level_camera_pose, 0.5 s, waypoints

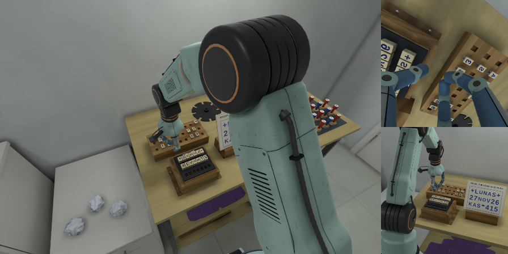R -74 578 461, -2 100 5, -41 -6 91, 18, tips 0 -36 146, 7 4 146, -7 4 146. Base. Camera 705, 0 73 69, 100 0 0
R481645365498600505459494591018t500500500i500500500m500500500 B500500500

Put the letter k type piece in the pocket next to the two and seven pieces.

R468648392496600508459491591017i498499500m501500499
